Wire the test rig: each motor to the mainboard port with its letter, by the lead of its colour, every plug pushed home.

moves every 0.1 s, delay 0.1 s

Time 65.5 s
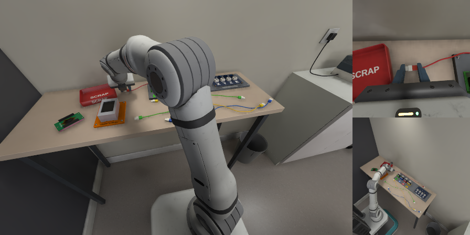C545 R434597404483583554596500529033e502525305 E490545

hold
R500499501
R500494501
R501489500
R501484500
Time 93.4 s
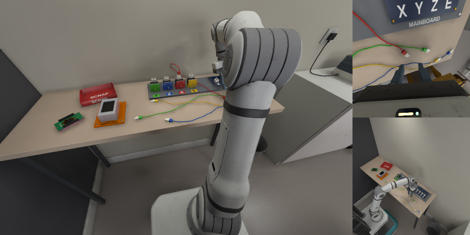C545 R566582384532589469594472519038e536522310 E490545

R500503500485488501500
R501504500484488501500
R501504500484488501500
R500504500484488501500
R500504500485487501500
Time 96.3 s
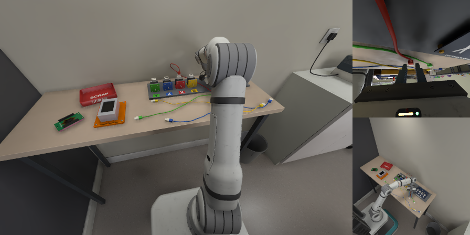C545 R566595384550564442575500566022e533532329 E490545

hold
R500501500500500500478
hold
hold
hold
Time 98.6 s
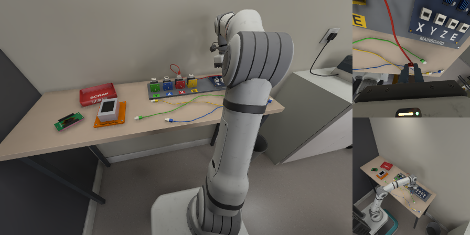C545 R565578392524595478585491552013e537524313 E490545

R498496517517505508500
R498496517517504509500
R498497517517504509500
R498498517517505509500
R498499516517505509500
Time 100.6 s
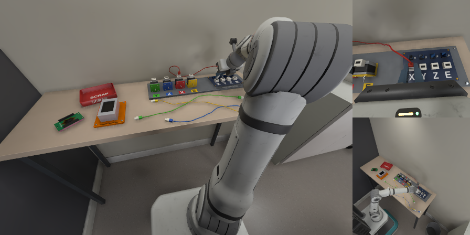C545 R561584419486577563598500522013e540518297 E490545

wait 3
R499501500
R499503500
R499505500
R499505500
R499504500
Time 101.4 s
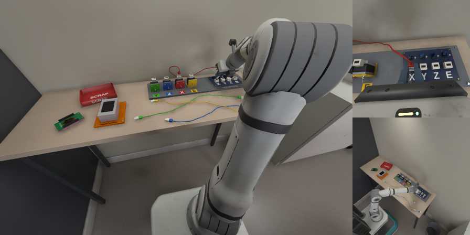C545 R561585419486577563598500522013e540518297 E490545

R499503500
R499504500
R499504500
R500505500
R500507500
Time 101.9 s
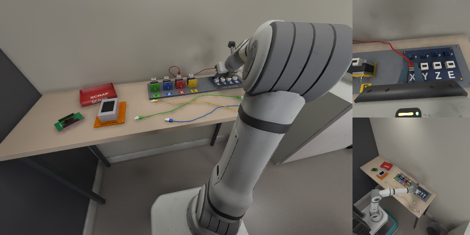C545 R561587420486576563598500522013e540518298 E490545

R501513501498500500500
R501519502496500500500
R501525503495500499500
R500528503494500499500
R500526503
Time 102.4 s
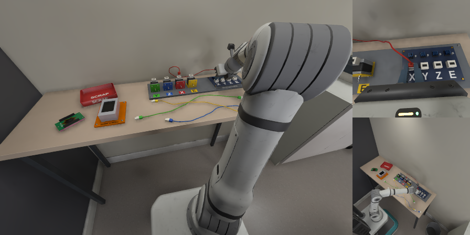C545 R561589420486576563598500522013e541519300 E490545

R500524503
R500514502497500500500
R500504500499500500500
R500502500
hold
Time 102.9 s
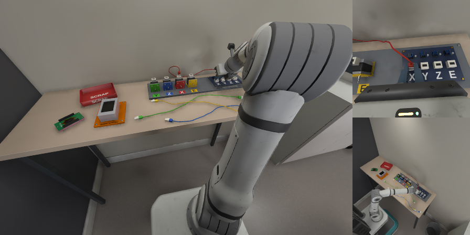C545 R561589420486576563598500522013e540519298 E490545

hold
R500501500
R500501500500500500510
hold
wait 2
R500499499
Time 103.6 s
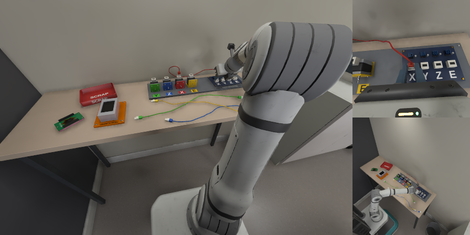C545 R561589420486577563598500522023e540519298 E490545

R501495495
R502490490
R504480481
R503472474500501500500
R492466473
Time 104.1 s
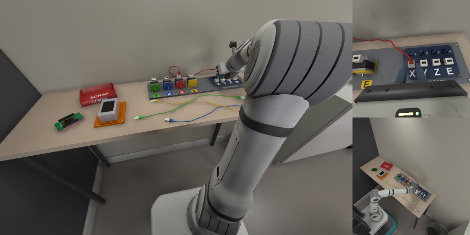C545 R562585416486577563598500522023e539517294 E490545

R477468478500502500522
R462478482
R453488482499502500500
R449495481
R449498481500501501500
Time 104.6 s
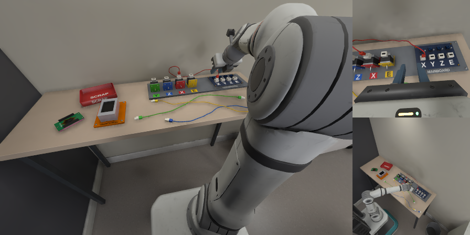C545 R551573405488577563598500519030e533515278 E490545

R449499481500501501500
R449500481500502500500
R449500481
R449500481500501500500
R449500481499502501500
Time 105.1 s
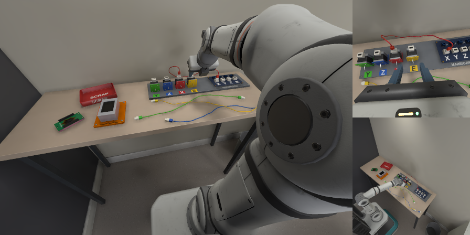C545 R526572396490577563599500516045e532515266 E490545

R448500481
R449501481500502501500
R449501480
R449502480500501500500
R450504481499501501500
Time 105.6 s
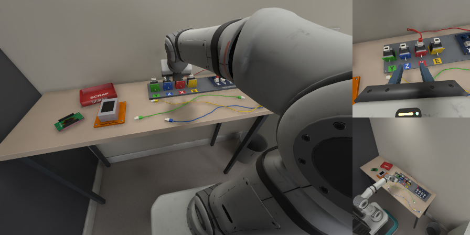C545 R497572386492576564599500513045e535515263 E490545

R454511483499502501500
R462516486
R475523491500502500500
R488524496
R496521498
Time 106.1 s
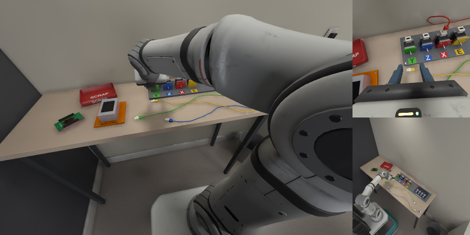C545 R477578378494577564600500510045e535515268 E490545

R500513499
R501506499
hold
hold
hold
hold
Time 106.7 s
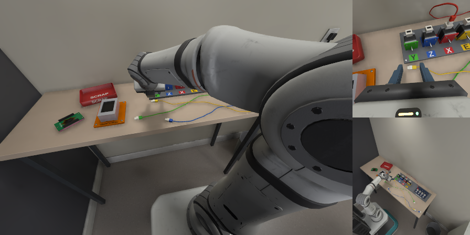C545 R476584378494577564600500509045e534515269 E490545

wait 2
R499505502
R499511503500501500500
R499516504
R500518504
R500518504
R500518503
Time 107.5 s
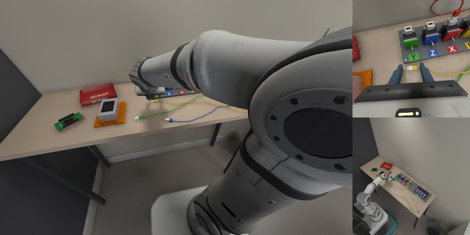C545 R475590379495577564600500508045e532515272 E490545

R500515501
R500513500
R500508500
R500506500
hold
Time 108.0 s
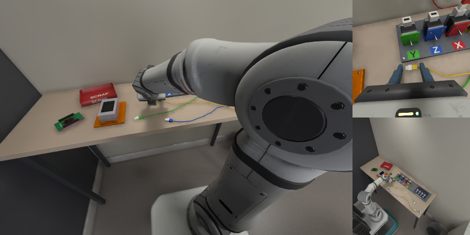C545 R475597380495577564600500508045e530515274 E490545

hold
hold
R500500500500501500460
R500500500500501500460
R500500500500500500460
R500500500500500500460
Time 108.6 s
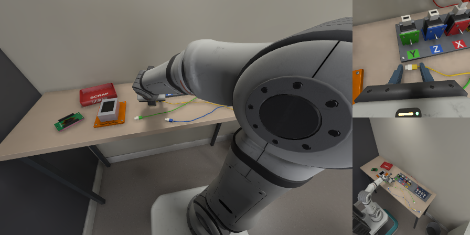C545 R475598380495576564600500508045e529515275 E490545

hold
hold
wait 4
R500495499
R500490497499499500500
R502487493500495500500
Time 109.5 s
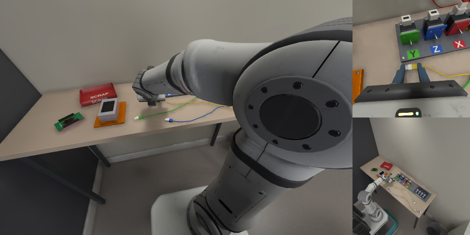C545 R475598380495576564600500508032e529515274 E490545

R504488489500491500500
R505492486500488501500
R505496484500486501500
R506500483500485500500
R506503483500486500500
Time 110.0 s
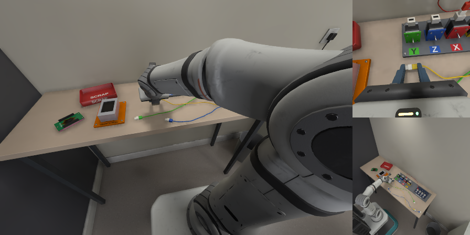C545 R477593374485577562597500523032e535515266 E490545

R505507485500488500500
R503511488500490500500
R502511493
R501510496
R500506499
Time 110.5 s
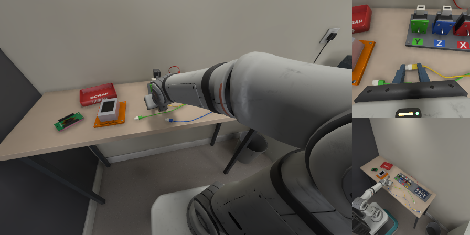C545 R479596368473577559591501541032e539516260 E490545

hold
R500500500
hold
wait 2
R500500500500500500513
hold
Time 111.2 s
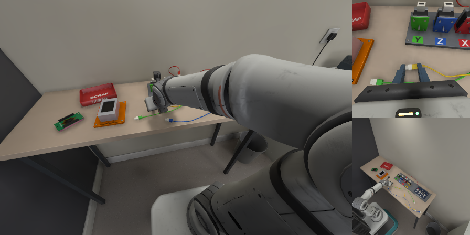C545 R479598367473577558591500541032e539516260 E490545

hold
hold
hold
R500495500
R500490500
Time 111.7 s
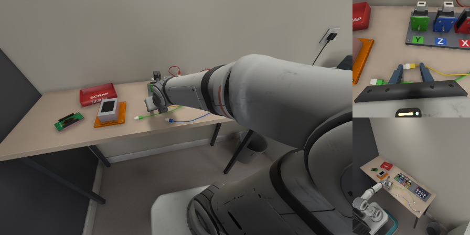C545 R479598367473577558591500541045e539516260 E490545

R500485500
R500484500
R500486500
R500489500
R500494500
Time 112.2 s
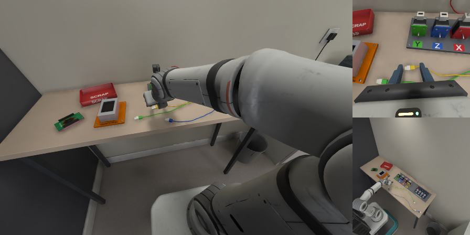C545 R479591367473577558591500541045e540516258 E490545

hold
hold
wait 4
R500498500500499500493
R500497500
R500496500
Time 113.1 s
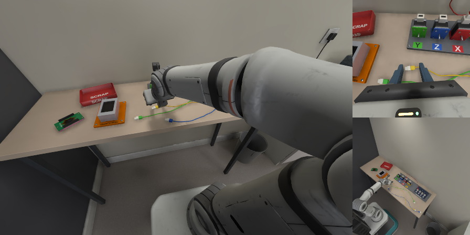C545 R479589367473577558591500542038e540516257 E490545

R500496500499501500500
R500496500497503501500
R500496501493505502500
R500496501489508504500
R500496500486510505500
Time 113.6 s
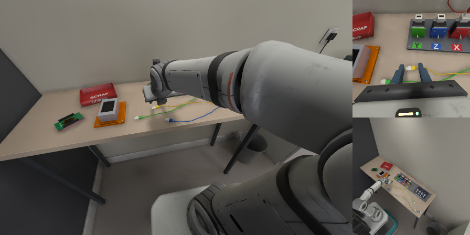C545 R479587367474580554593505537038e540516258 E490545

R500496500485512505500
R500496500484512505500
R500496501484512505500
R500496500484511506500
R499496500484511506500
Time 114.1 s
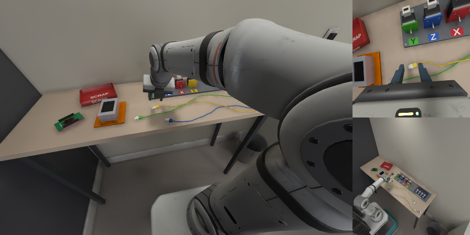C545 R479586367476589539597519516038e536515264 E490545

R500496500484512506500
R500496500484512505500
R500496500484511505500
R499496500484511505500
R499496501484512506500
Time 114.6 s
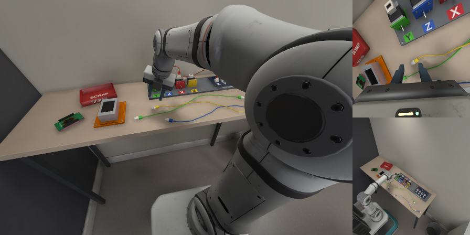C545 R479583367472595516594531487038e531515272 E490545

R499496500485512506500
R499496500485512505500
R498496500484511505500
R498498501484511505500
R498500501484511506500
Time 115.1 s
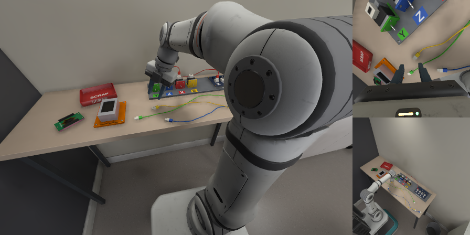C545 R478581367464593497586532459038e529515281 E490545

R499502500484512506500
R499503500484512506500
R500504500484512505500
R499504500484511505500
R500504500484512505500
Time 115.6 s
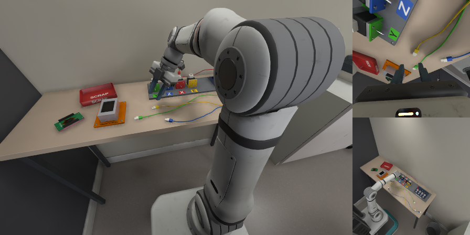C545 R478583367452586481571525435038e527516289 E490545

R500504500485512506500
R500504500485512506500
R500504500484511506500
R500504500484511505500
R500504500485511505500
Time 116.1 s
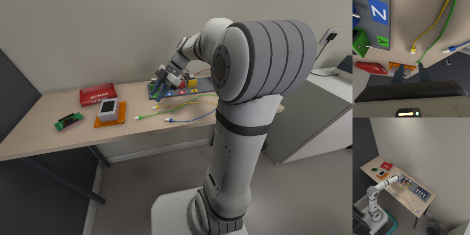C545 R478585367439573470554510417038e527518296 E490545

R500503500488509504500
R500504500492506503500
R500504500
R500504499499501501500
R500503500
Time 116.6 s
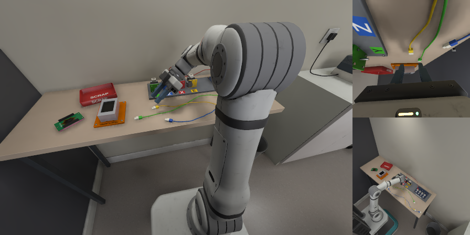C545 R478587367432565466544500410038e528519300 E490545

R500503500
R500503500
hold
R500501500
hold
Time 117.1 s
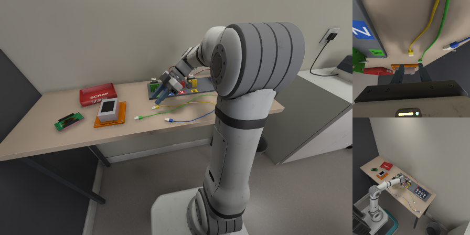C545 R477588367431565467544500410038e528519300 E490545

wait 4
R500505499500500500484
R500511499
R500516499
R500517499
R500515499
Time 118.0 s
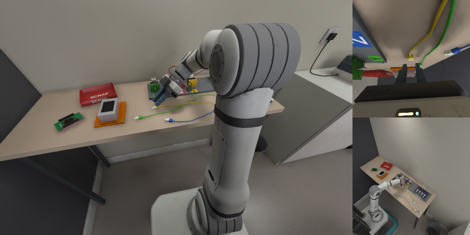C545 R477593367431565466544500410022e528519301 E490545

R500513499
R500509500
R500505500
R501502500
R501502500500500500478
hold
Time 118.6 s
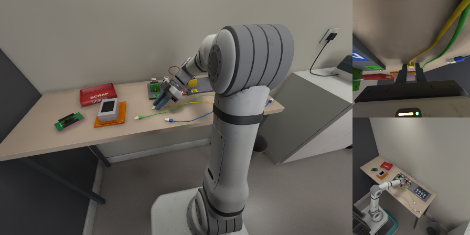C545 R477597367431564467544500410022e528520303 E490545

hold
hold
hold
R499502502
hold
hold
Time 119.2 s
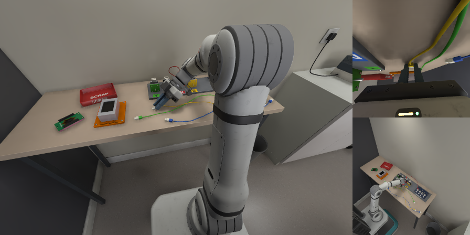C545 R478597367431564466544500410013e528520304 E490545

hold
R499496501
R499488502
R501477502504498498500
R503469503507495496500
R504465505511492495500
